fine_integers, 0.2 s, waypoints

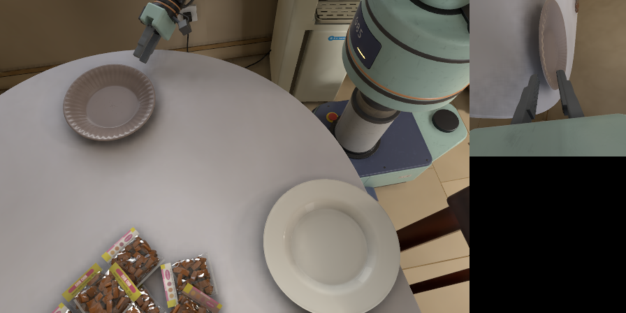R 709 -32 41, 59 71 -37, 24 28 93, 26. Camera 613 598 785, -10 -41 -90, -98 19 2
70901,-3171,4093,7952,21870,14809,2643

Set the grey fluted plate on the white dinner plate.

71431,-2525,3441,7976,21859,14799,2643
